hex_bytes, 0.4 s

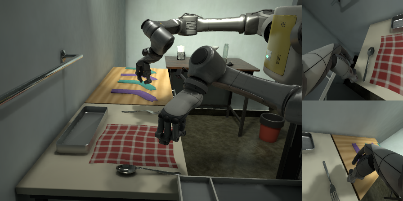R -27 305 1043, 0 100 0, -60 0 80, 8, tips 17 33 122, 18 68 124, 7 47 80, -11 43 72. L 65 327 554, 0 100 1, 71 -1 70, 8, tips 17 -33 122, 19 -68 124, 6 -47 80, -11 -43 71. Base. Camera 438, 1 35 94, 100 -3 0

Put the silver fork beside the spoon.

8CB76393880A7FAB60EB580080080080080080080080080080080080096A6E987A8027FF3E4EB8800800800800800800800800800800800800800800800
